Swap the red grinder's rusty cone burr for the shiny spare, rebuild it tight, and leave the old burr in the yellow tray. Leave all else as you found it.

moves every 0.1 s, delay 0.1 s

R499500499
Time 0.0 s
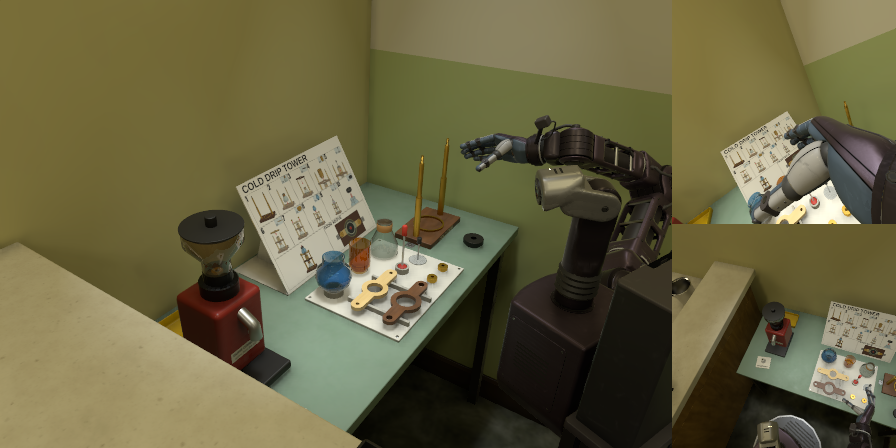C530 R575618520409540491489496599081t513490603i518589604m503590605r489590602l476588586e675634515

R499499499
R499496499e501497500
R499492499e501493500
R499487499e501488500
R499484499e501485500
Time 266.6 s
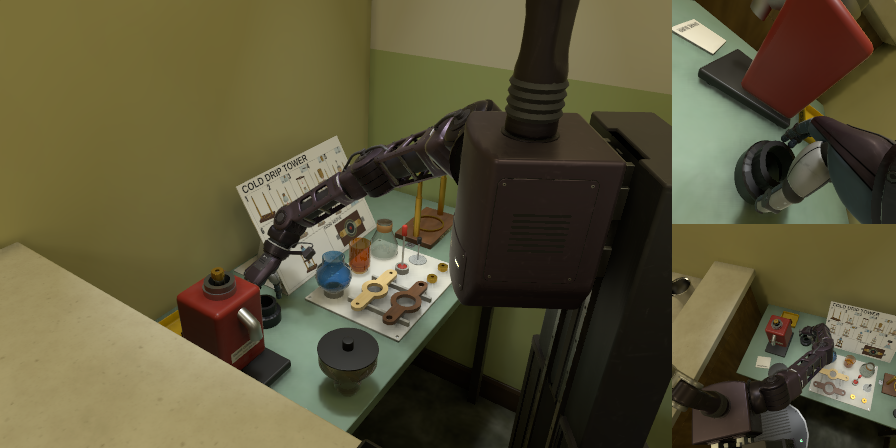C530 R460704508500600499423500436072t513497605i520582605m505582605r491534555l482532550e524618505

R501500499
hold
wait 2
Rt500504500i500496500m500495500
hold
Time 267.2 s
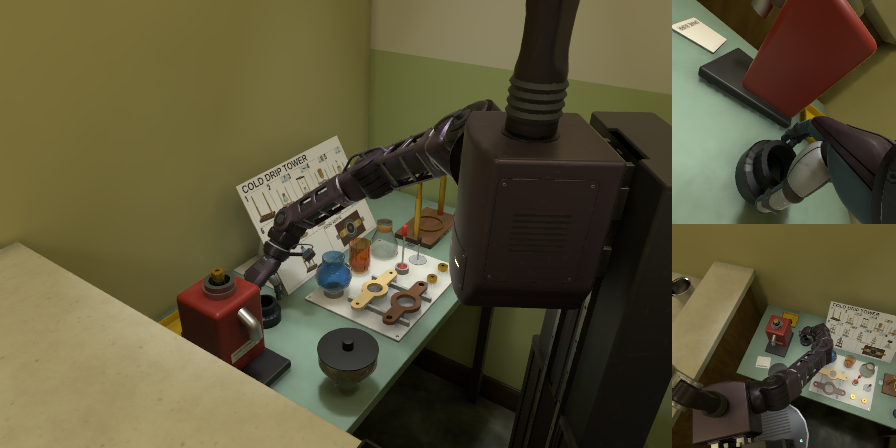C530 R460704508500600500423500436072t513497605i520582605m505581605r491534555l482532550e524619504

Rt500504500i500496500m500495500
Rt500504500i500496500m500495500
Rt500504500i500496500m500495500
Rt500504500i500496500m500495500
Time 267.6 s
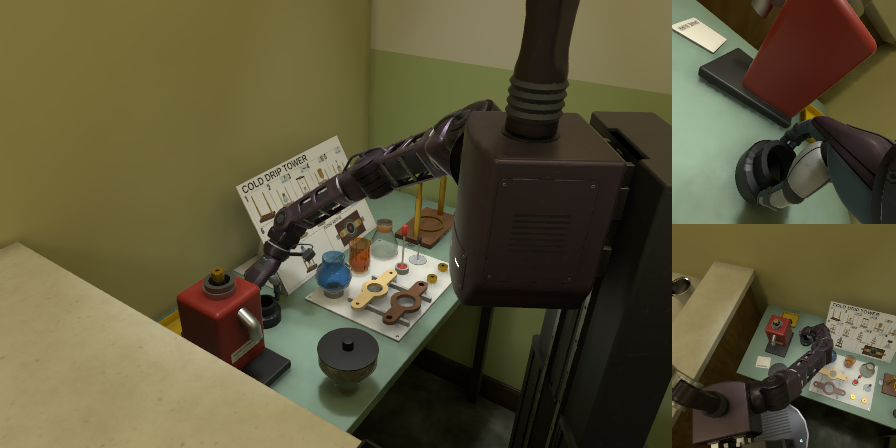C530 R460704508500600500423500436060t513503605i520576606m505574605r491534555l482532550e524619504

Rt500504500i500496500m500495500
Rt500504500i500496500m501500500
Rt499499500i500496500
Rt500504500i500499500m500497499
Rt500513500i499494500m500492499r500500498l501501498
Rt501523497i499490499m499489498
R501498499t501523497i499489499m500489498r500500498l501500498
R501497499t501524497i499489499m500488498r500500498l500500498
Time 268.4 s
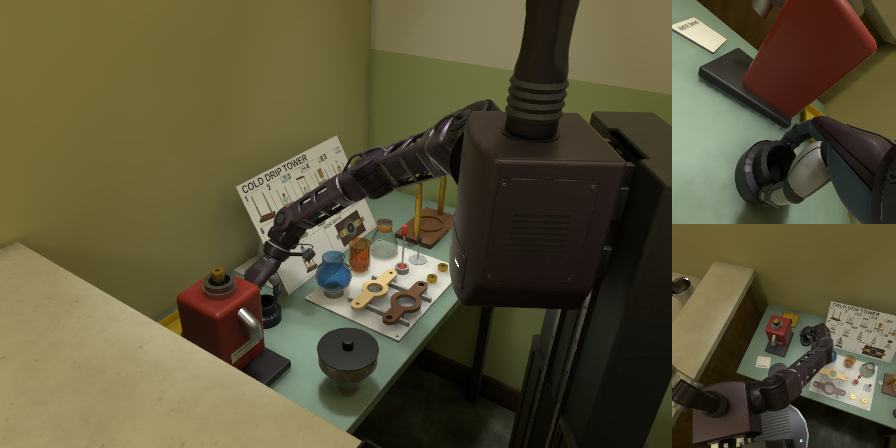C530 R460704508500600500423500436052t513507605i520571605m505571605r491534554l482533549e524619504

R500494499i499488499m500487498r500500498
R500489499r500500498l500500498
R501486499r500500498
R501483499r500500498l501501498
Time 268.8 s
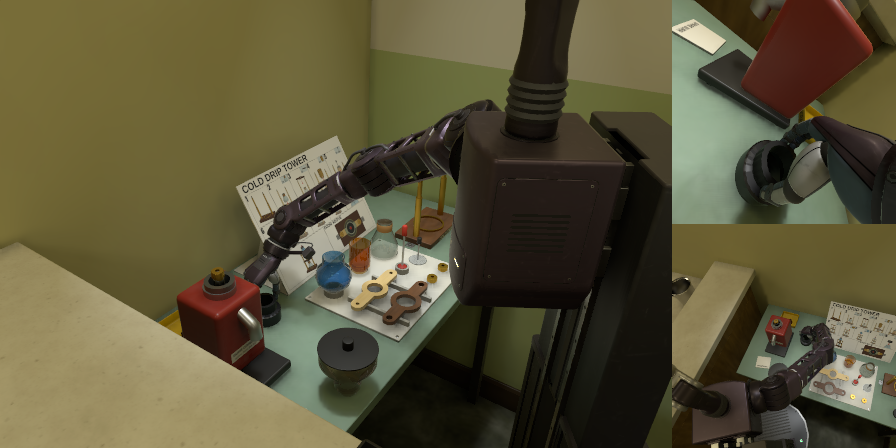C530 R460703508500600500423500436051t513507605i520571605m505571605r492534551l482533547e525618506

R501485499
R501491499r500501498l500501498
hold
R500498499
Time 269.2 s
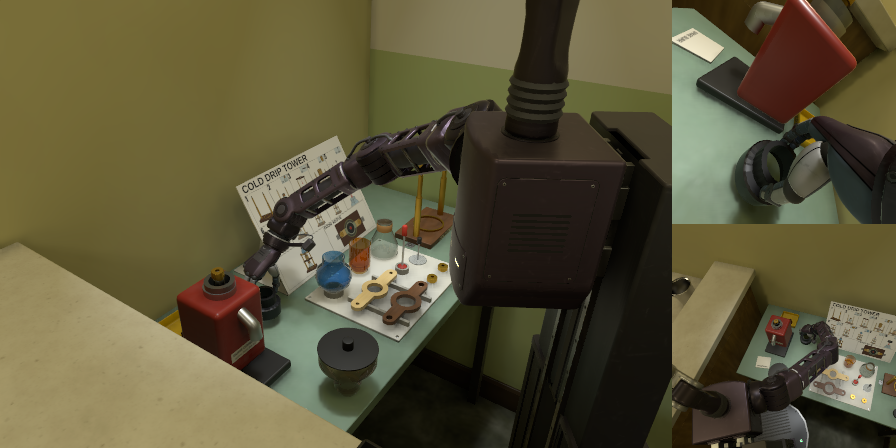C530 R460698508500600500423500436051t513507605i520571605m505571605r492534549l482534544e527614509

hold
R500496499r500501499l500501499
R501487499500497500500
R501474499500493500500
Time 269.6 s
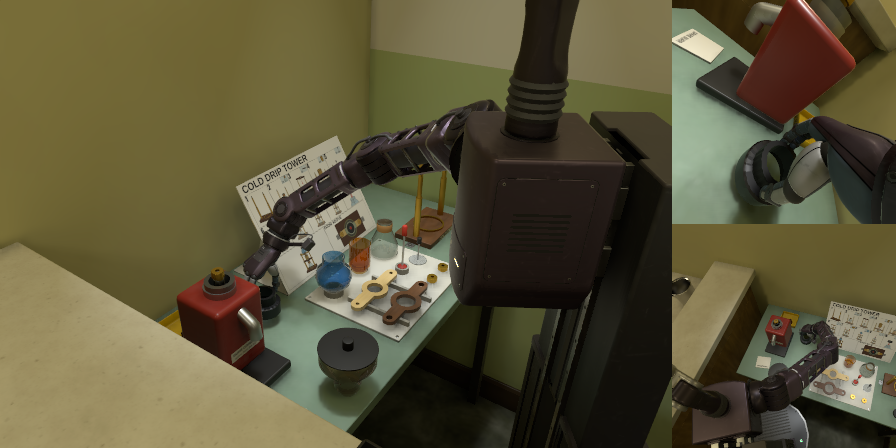C530 R460697508500600500423500436051t513507605i520571605m505571605r492535548l482535543e527613509

R501459499500488500500
R501448499500484500500
R500439499500479500500
R500435499500475500500e498470509
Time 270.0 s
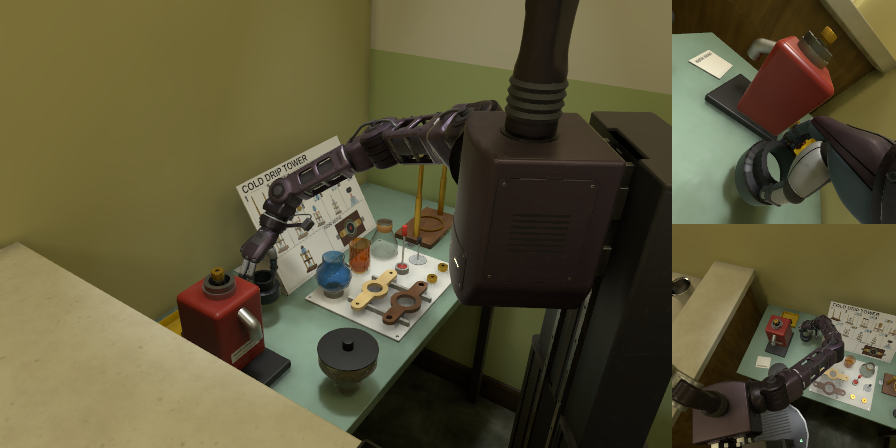C530 R460684508500600500433500426051t513507605i520571605m505571605r492536547l482535543e529605514

R500433498500472500500e493472505
R499434495500471500500e489475501
R496436486500470500500e484479496
R492443475500471500500e475478492
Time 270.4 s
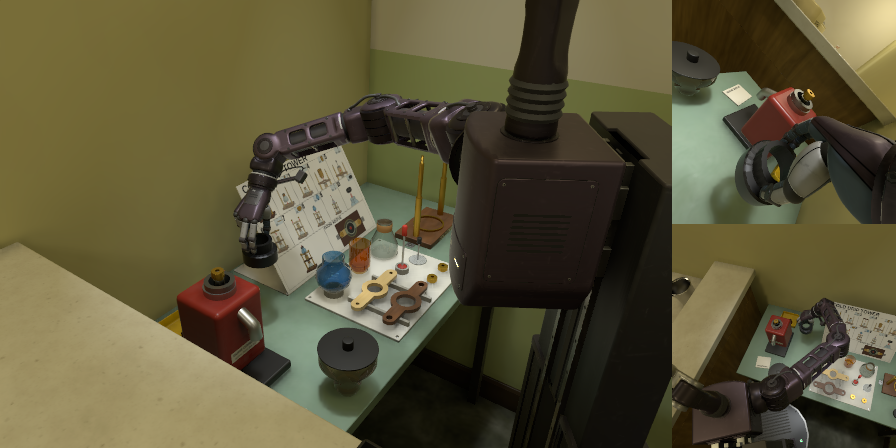C530 R460658508499600500463500407051t513507605i520571605m505571605r492536547l482535543e528594517

R486455460499471499500e465470484
R481468448499471499500
R479483442500472500500
R479495442500475500500
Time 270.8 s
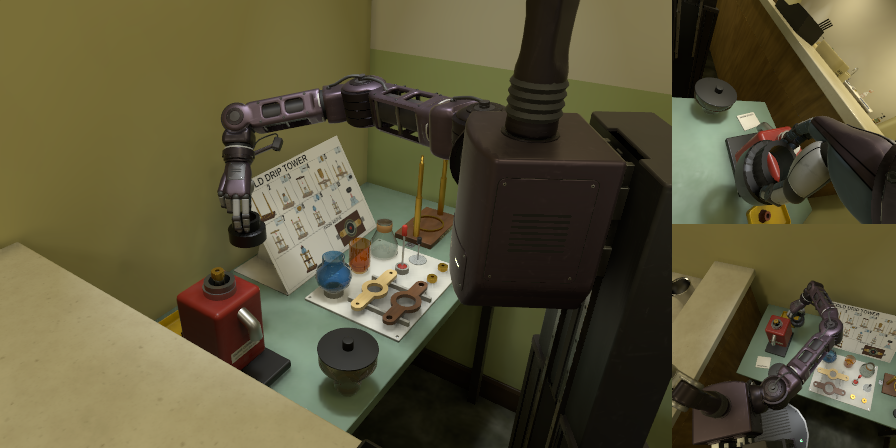C530 R455640494500600500502500400051t513507605i520571605m505571605r492536547l482535543e516583512

R482504448500480500500
R485508456500484500500
R491513469500488500500
R495514481500492501500
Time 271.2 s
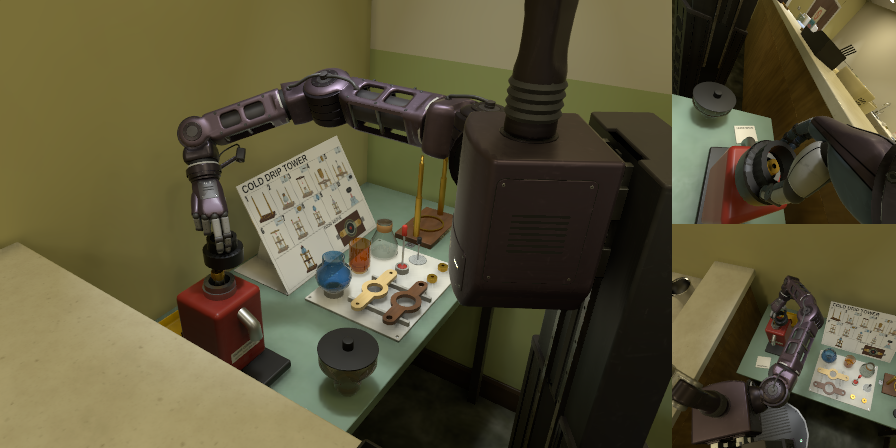C530 R447641474500600500532500405051t513507605i520571605m505571605r492536547l482535543e500578497

R499511491
R500505496
R501500499500500500500
Re496495495
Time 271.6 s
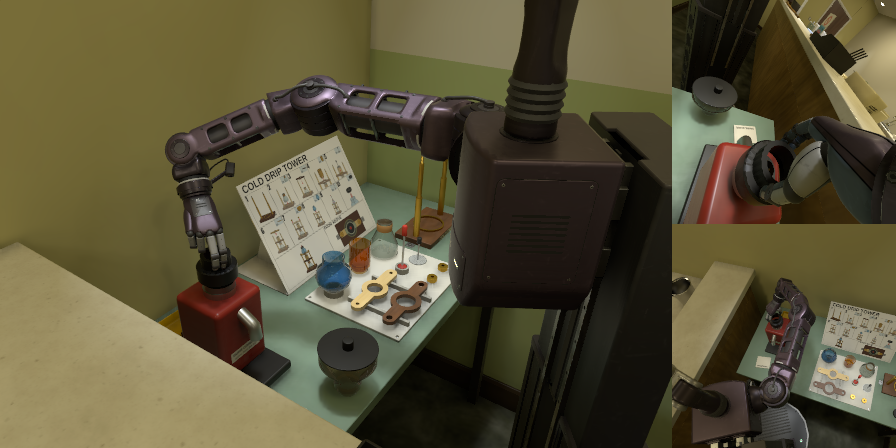C530 R445645469500600500538500408051t513507605i520571605m505571605r492536547l482535543e496580492

R501499498
hold
R501499499
hold
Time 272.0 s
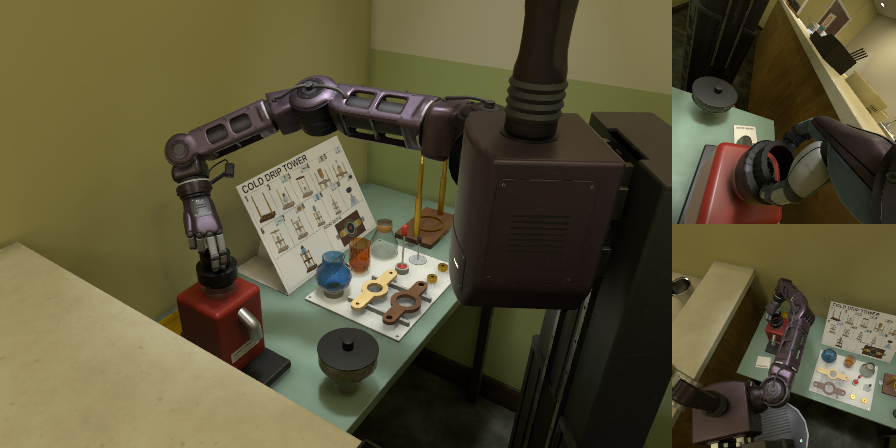C530 R445646469500600500539500408051t513507605i520571605m505571605r492536547l482535543e495580491

hold
hold
hold
R501500498e498497498
R502502498e499499499
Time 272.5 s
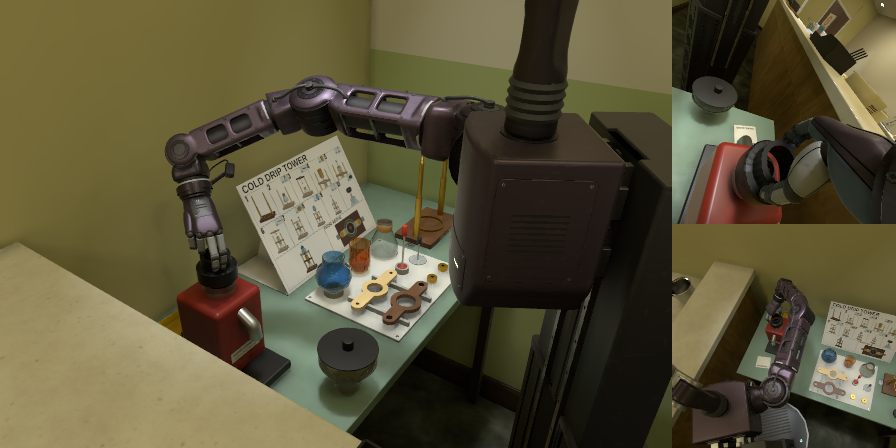C530 R445646469500600499539499408051t513507605i520571605m505571605r492536547l482535543e495580491

R502504499e499503499
R502505499e501507501
R501504499
R501505499
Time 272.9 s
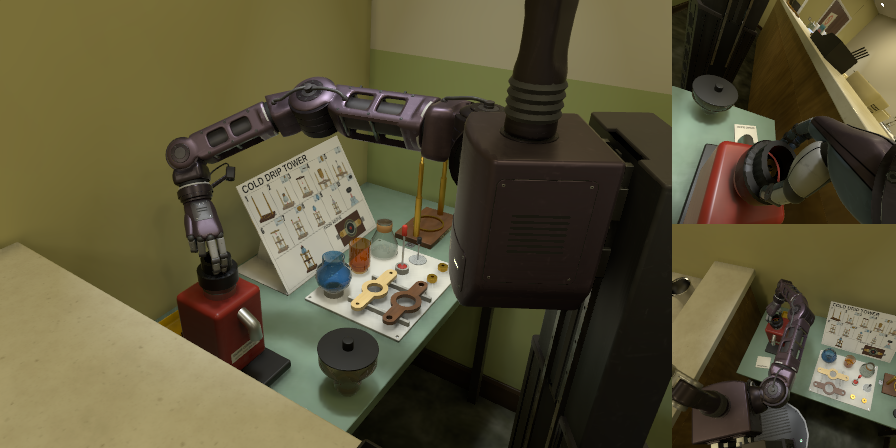C530 R445648469500600499539499408051t513507605i520571605m505571605r492536547l482535543e495581491

R501505499
R501505498
R501504498
R501504499
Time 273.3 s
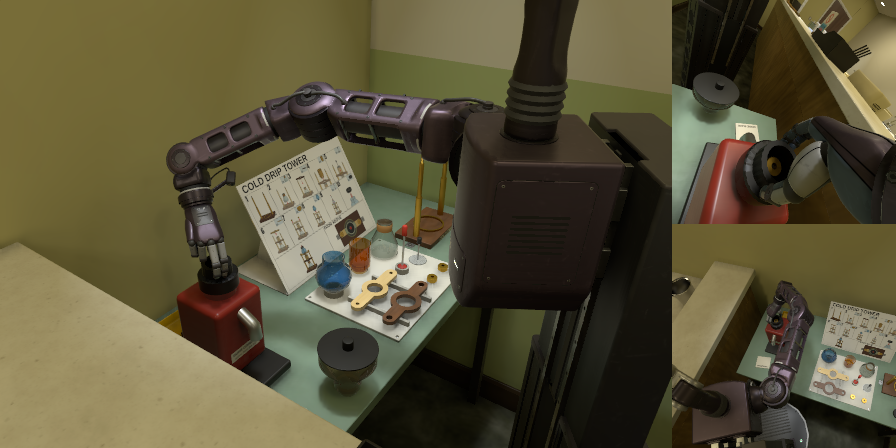C530 R445650469500600499539499408051t513507605i520571605m505571605r492536547l482535543e495583491

R501504499
R501504499
hold
hold
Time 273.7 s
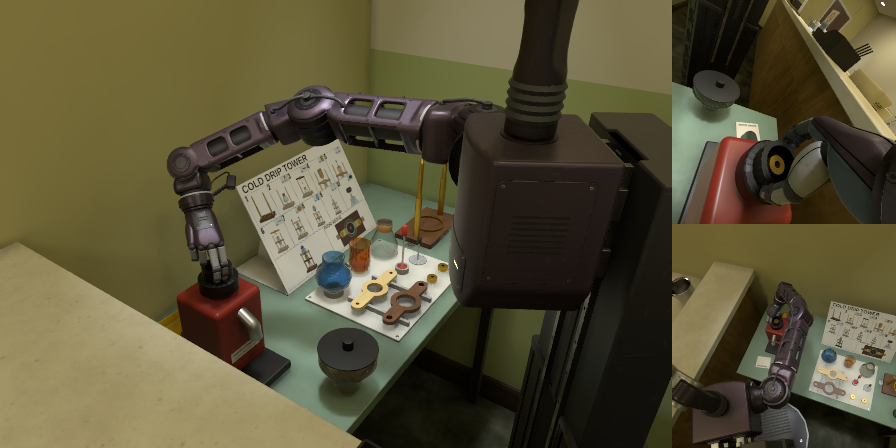C530 R445652469500600499539499408051t513507605i520571605m505571605r492536547l482535543e494584490

R501500500
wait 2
R501500500500515500500
R501500500501531500500e522499531
R502500500501546500500
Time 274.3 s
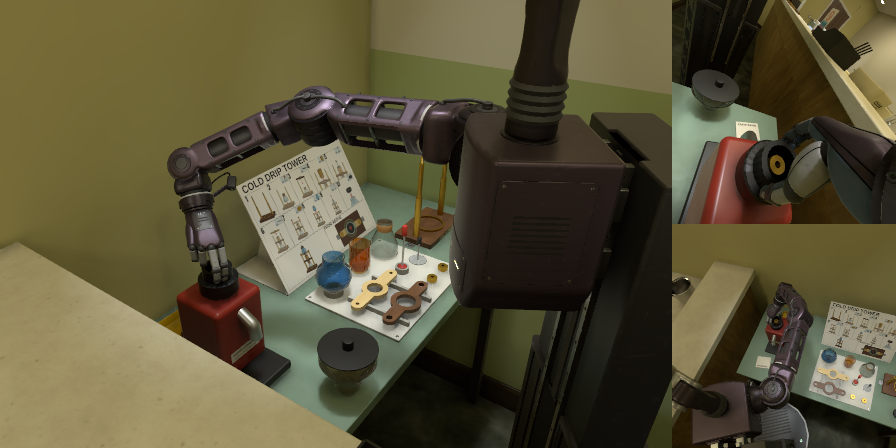C530 R445652469500600500533500406051t513507605i520571605m505571605r492536547l482535543e495584492

R501500500500553500500e538495541
R501500500500556501500
R501500500500554501500
R501500499499541501500
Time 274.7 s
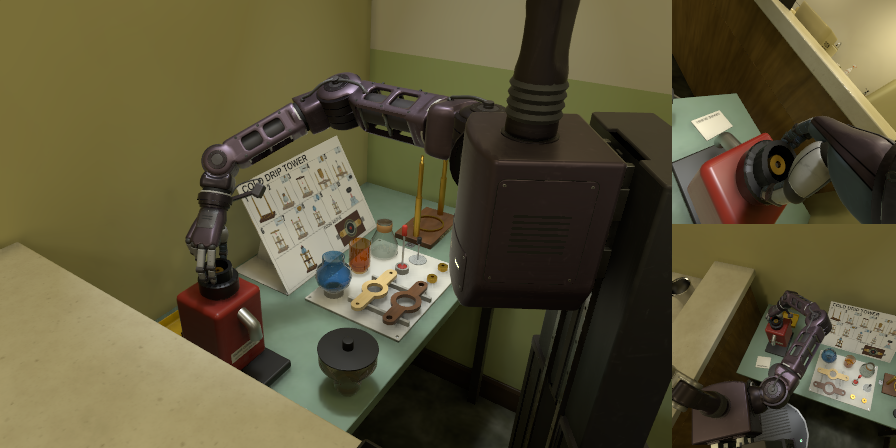C530 R445652469500600501467501406051t512507605i520571605m505571605r492536547l482535543e509581506

R501500499499527500500e504478502
R500500499500519500500
R500500499500517500500
R501500499500516500500e493480491
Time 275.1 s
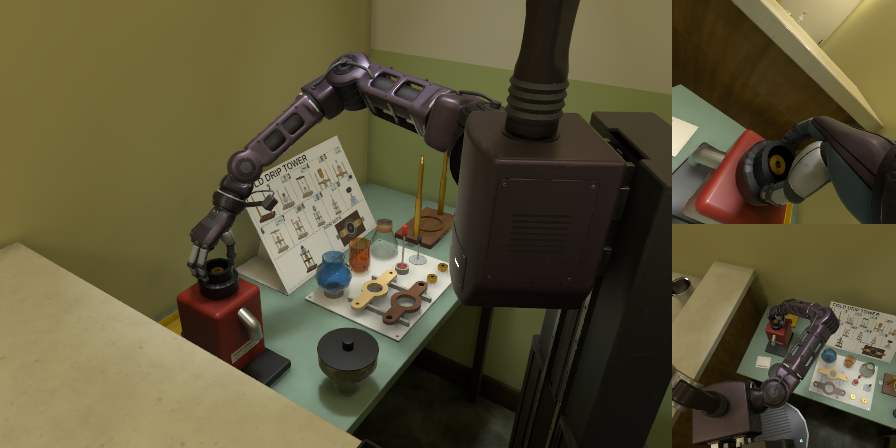C530 R445652469500600500429500429051t512507605i520571605m505571605r492536547l482535543e511573508

R501500500500516500500e495482492
R501500500500516499500
R502500499500517499500t503523496i498488499r500501499
R502500498500518500500
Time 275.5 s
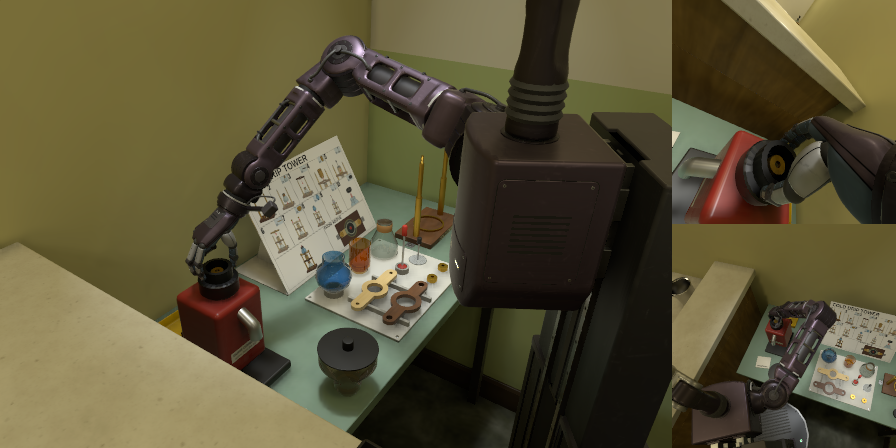C530 R445652469500600500416500446051t513507605i520571605m505571605r492536547l482535543e509566505

R501500499500519501500e513522515
R501500499500519500500
R501500499500519500500e508522509
R501500499500520500500
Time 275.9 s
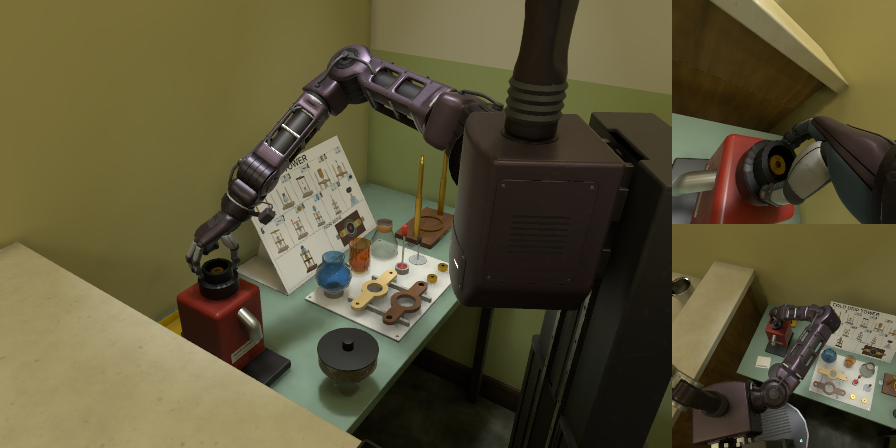C530 R445652469500600500405500468051t513507604i519571605m505571605r492536547l482535543e513571509

R501500499500530500500
R501500499500544499500
R501500499500554500500
R500500499500557500500e471506475
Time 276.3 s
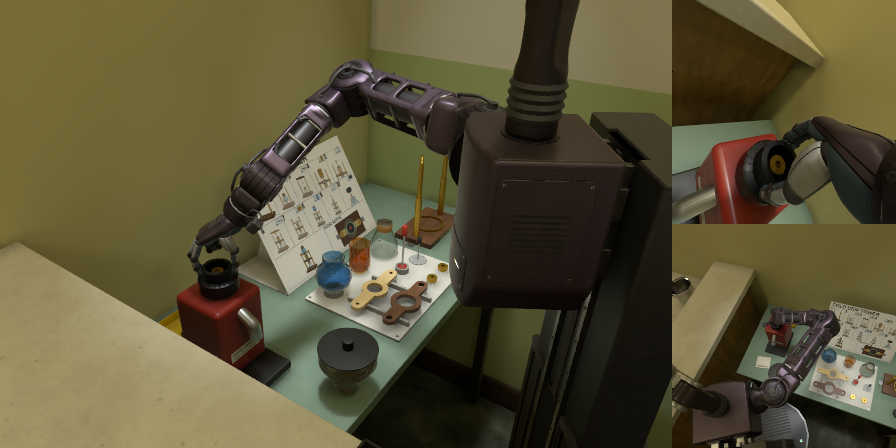C530 R445652469500600500400500509051t514507604i519571605m505571605r492536547l482535543e512578509

R500500498500558500500t500523497e465497467
R500500498501557499500
R501500499501557499500
R501500499500557499500e465469444
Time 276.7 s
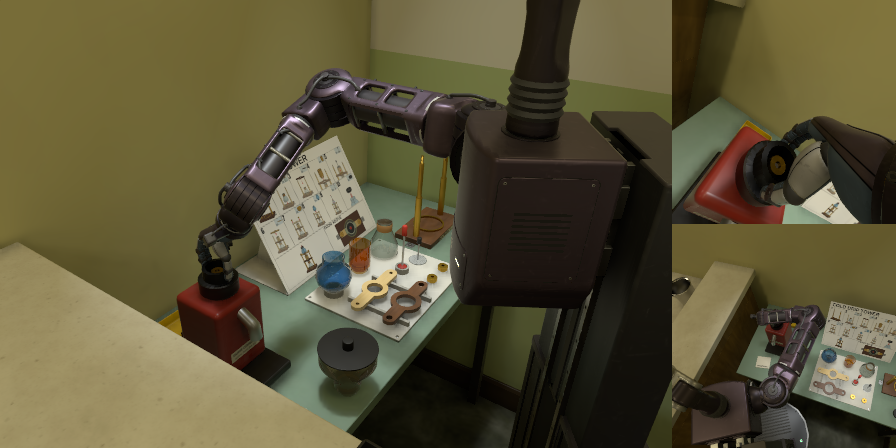C530 R445652469500600500435500576051t512507604i519570605m505570605r492536547l482535543e500579498

R501500500501557500500e470471441
R501500499500557500500e477483445
R501500499500550500500e484492455
R501500499500540500500e490499467
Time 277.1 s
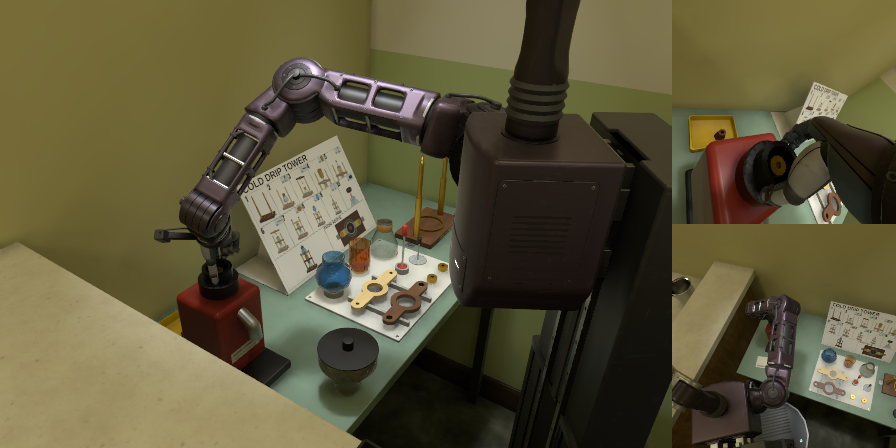C530 R446653469500600500507500600051t512506604i519570605m505570605r492536547l482535543e488569476

R501500499500525500500e494501479
hold
hold
hold
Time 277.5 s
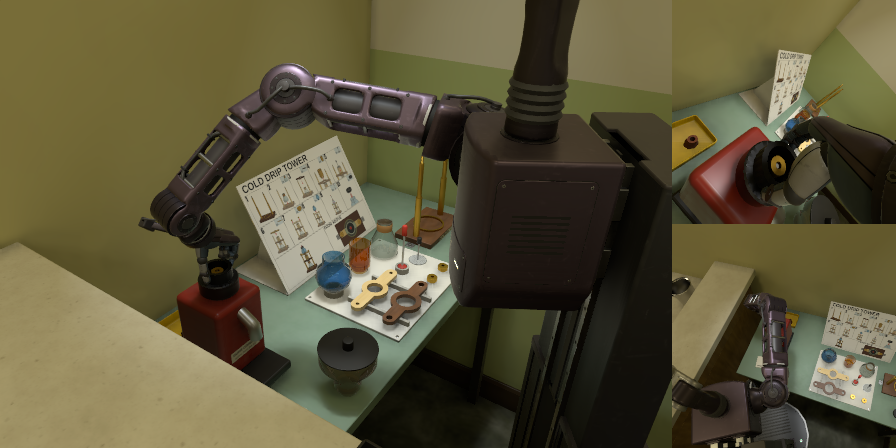C530 R446653469500600500545500590051t512506604i519570605m505570605r492536547l482535543e485568467

Rt502515499i499494500m500493499
R500499499500499500500t500503500i500499500m500499500
Rt500498500i500502500m500502500
R500499499500496500500t500496500i500504500m500504500
R500499499500485500500t500494500i500506500m500507500r500499501l500499501
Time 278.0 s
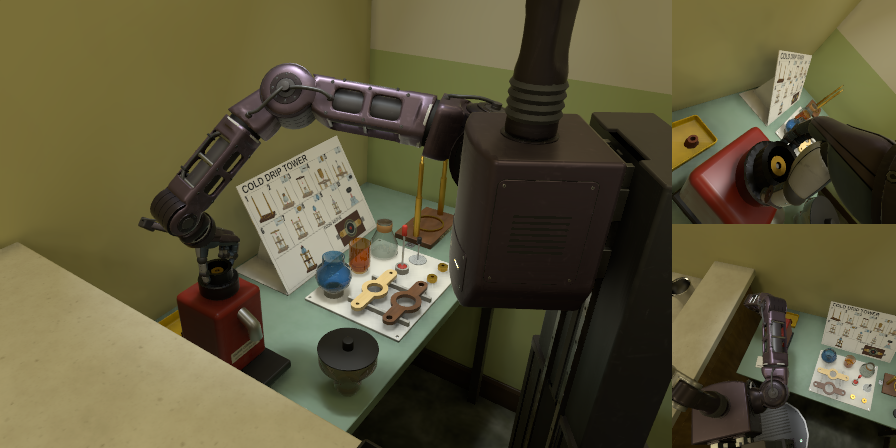C530 R445653469500600500544500590054t512505604i519572605m505572605r492536547l482535543e485568467

R501498499500471500500t500496500l500500502
R501498499500457500500t501499500m500503500r500498505l500499503
R502499498500448500500r500499503l501497504e512484526
R502500499500443500500r500499506l501498504e517495542
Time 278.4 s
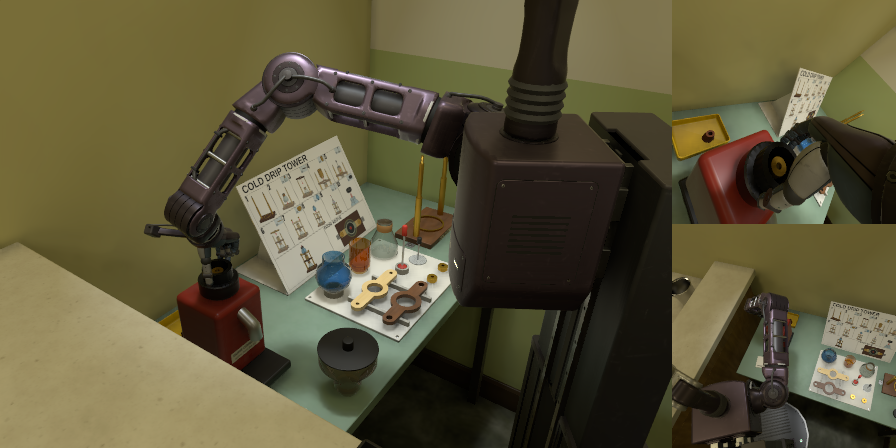C530 R445652469500600500510500599065t512500605i519577605m505578605r492535549l481535545e487564470

R501500499499443500500l500500503e523508555
R500500499499443500500r500500504l500500502e529519561
R501499499499443501500e536526562
R501499499500443501500l500500501e541530558
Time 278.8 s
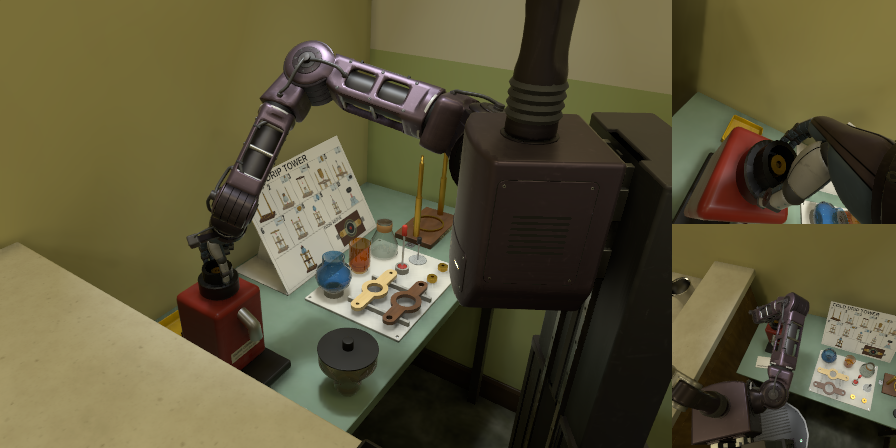C530 R445653469501600500437501578064t513501605i519577605m505578605r492534555l482533549e495565489

R501499499500443501500e543531550
R500499501500443501500e541526540
R500500501499444501500
R500500501499455501500
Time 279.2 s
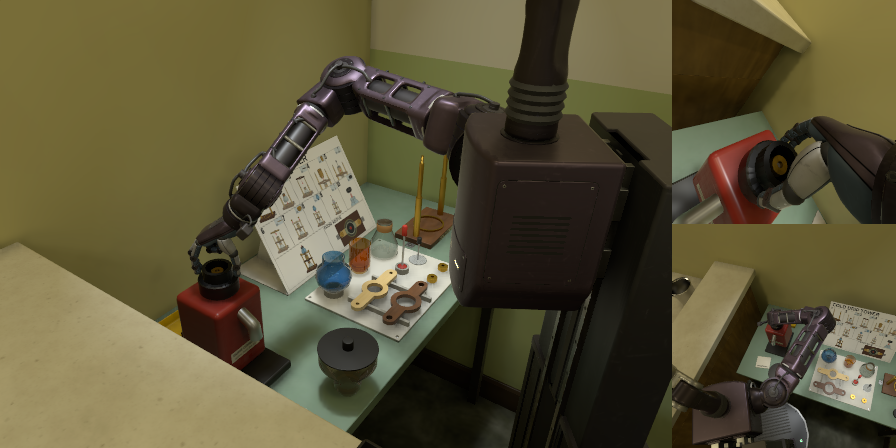C530 R446652468501600500401501510064t513501605i519577605m505578605r492534556l482533550e511576508

R499499500499466501500
R499499499500474500500
R499499500500476500500e495489495
R499499500501476500500
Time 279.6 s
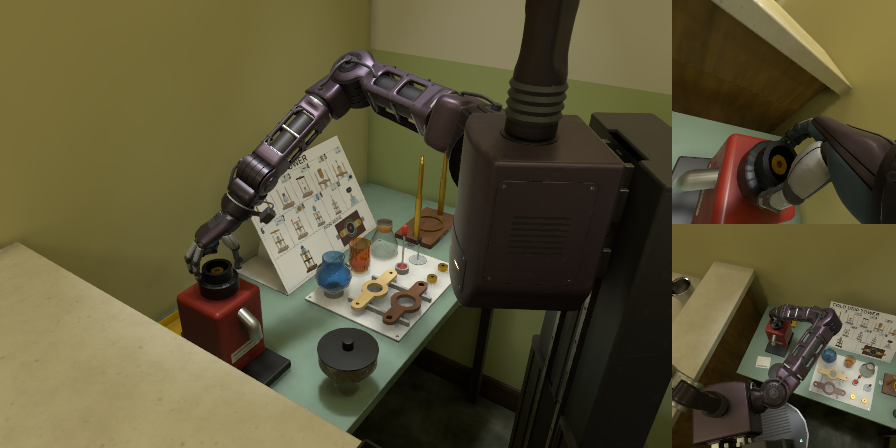C530 R446653468500600500409500459064t513501605i519577605m505578605r492534556l482533550e513572510

R500500500500473500500
R502500499500470500500
R502500499500468500500
R501499499500462501500
